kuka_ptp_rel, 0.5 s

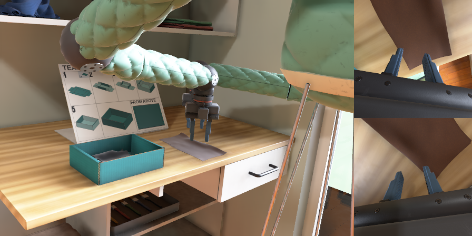R joints 21 42 -30 96 54 -96 -107, 700 -384 860, -9 10 -99, 72 69 0, 41. L joints 62 2 -99 87 62 -80 43, 592 -271 859, 0 0 -100, -72 -69 0, 41. Torso joints 885. Base. Camera -83 670 1221, 62 -74 -25, -75 -65 7

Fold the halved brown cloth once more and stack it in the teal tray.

R: PTP_REL {A1 -5.44, A2 -0.95, A3 6.35, A4 3.02, A5 2.98, A6 0.27, A7 16.65}
R: GRIP(50.4)
L: PTP_REL {A1 2.44, A2 0.26, A3 -1.54, A4 -1.98, A5 2.88, A6 2.26, A7 -20.14}
L: GRIP(50.3)
